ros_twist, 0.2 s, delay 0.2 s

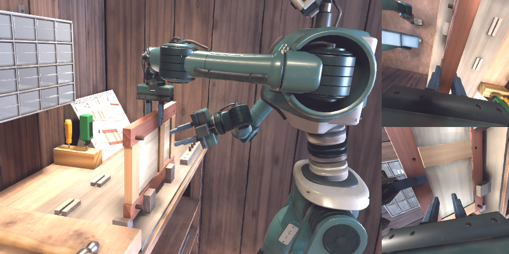R 409 -22 1005, 92 -1 -40, -40 0 -92, 30. L 495 -74 1035, 0 0 -100, 100 -2 0, 24. Base. Camera 191 906 1279, 18 -95 -24, -98 -20 5

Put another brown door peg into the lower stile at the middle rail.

right_twist: {linear: {x: 0.026, y: -0.217, z: -0.042}, angular: {x: 0.01, y: 0.48, z: 0.03}}
right_gripper: {position: 0.030}
left_twist: {linear: {x: 0.000, y: 0.000, z: 0.000}, angular: {x: 0.00, y: 0.00, z: 0.00}}
left_gripper: {position: 0.000}
cmd_vel: {linear: {x: 0.000, y: 0.000}, angular: {z: 0.00}}
